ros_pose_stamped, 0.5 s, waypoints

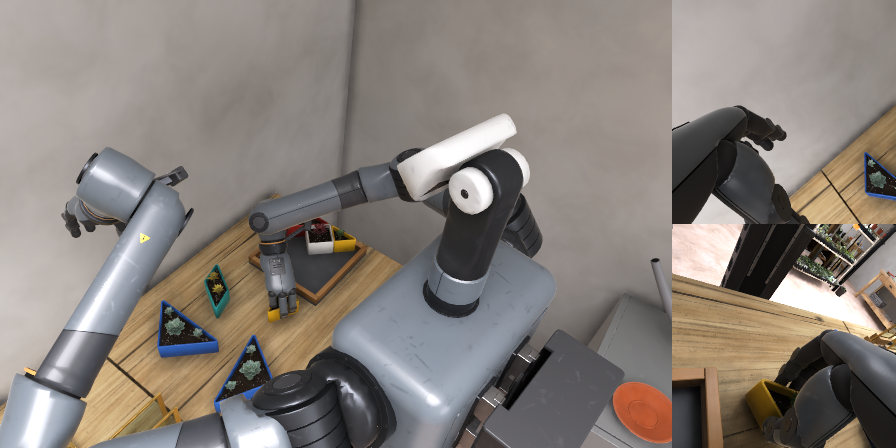R 484 -126 41, 0 -1 -100, -83 56 0, 31, tips 17 22 123, 25 67 124, 6 72 124, -13 41 64. L 521 198 469, -1 0 -100, -100 0 1, 96, tips 17 13 122, 29 -106 123, 6 -107 125, -18 -107 121. Base. Camera -105 417 1117, 45 -54 -71, -73 -68 6
right_pose: {position: {x: 0.4836, y: -0.1257, z: 0.0413}, orientation: {x: 0.467, y: -0.884, z: 0.003, w: 0.003}}
right_gripper: {position: 0.0311}
right_thumb: {thumb_x: 0.0172, thumb_y: 0.0220, thumb_z: 0.1231}
right_index: {index_x: 0.0254, index_y: 0.0673, index_z: 0.1239}
right_middle: {middle_x: 0.0056, middle_y: 0.0719, middle_z: 0.1243}
right_ring: {ring_x: -0.0132, ring_y: 0.0407, ring_z: 0.0642}
left_pose: {position: {x: 0.5208, y: 0.1982, z: 0.4691}, orientation: {x: 0.707, y: -0.707, z: -0.002, w: 0.003}}
left_gripper: {position: 0.0960}
left_thumb: {thumb_x: 0.0169, thumb_y: 0.0127, thumb_z: 0.1220}
left_index: {index_x: 0.0291, index_y: -0.1060, index_z: 0.1235}
left_middle: {middle_x: 0.0056, middle_y: -0.1069, middle_z: 0.1246}
left_ring: {ring_x: -0.0180, ring_y: -0.1070, ring_z: 0.1210}
base: {forward: 0.0000, left: 0.0000, turn_left: 0.000}

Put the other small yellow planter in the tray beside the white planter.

right_pose: {position: {x: 0.4837, y: -0.1266, z: 0.0611}, orientation: {x: 0.451, y: -0.892, z: 0.003, w: 0.003}}
right_gripper: {position: 0.0149}
right_thumb: {thumb_x: 0.0182, thumb_y: 0.0390, thumb_z: 0.1191}
right_index: {index_x: 0.0244, index_y: 0.0593, index_z: 0.1219}
right_middle: {middle_x: 0.0056, middle_y: 0.0609, middle_z: 0.1213}
right_ring: {ring_x: -0.0133, ring_y: 0.0408, ring_z: 0.0586}
left_pose: {position: {x: 0.5205, y: 0.1982, z: 0.4693}, orientation: {x: 0.707, y: -0.707, z: -0.002, w: 0.002}}
